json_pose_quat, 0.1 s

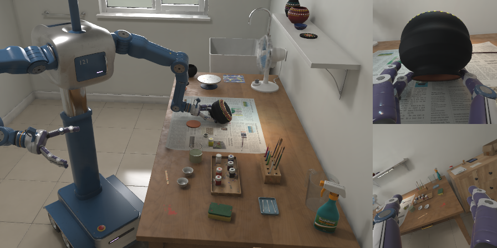R 582 -312 363, 67 72 -14, 63 -67 -39, 126, tips 0 -75 146, 12 74 147, -12 74 147. L 344 681 53, 68 69 -25, 68 -72 -12, 103, tips 0 58 148, 12 -74 147, -12 -49 149. Camera 1598 -668 1028, -65 58 -50, 66 75 1
{"right": {"position": [0.582, -0.312, 0.363], "rotation": [0.379, -0.738, -0.154, -0.536], "gripper": 0.126, "thumb": [0.000, -0.075, 0.146], "index": [0.012, 0.074, 0.147], "middle": [-0.012, 0.074, 0.147]}, "left": {"position": [0.344, 0.681, 0.053], "rotation": [0.269, -0.747, -0.260, -0.550], "gripper": 0.103, "thumb": [0.000, 0.058, 0.148], "index": [0.012, -0.074, 0.147], "middle": [-0.012, -0.049, 0.149]}}

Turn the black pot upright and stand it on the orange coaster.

{"right": {"rotation": [0.379, -0.739, -0.153, -0.535]}, "left": {"gripper": 0.085, "thumb": [0.000, 0.047, 0.148], "middle": [-0.012, -0.038, 0.148]}}
